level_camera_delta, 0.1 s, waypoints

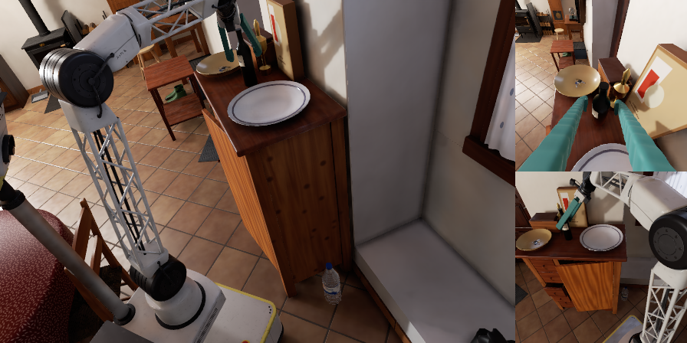R -179 549 1440, -1 74 67, 100 0 1, 91. Camera 1800, -14 64 76, 98 21 0

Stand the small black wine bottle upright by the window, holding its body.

R500506500500500500500
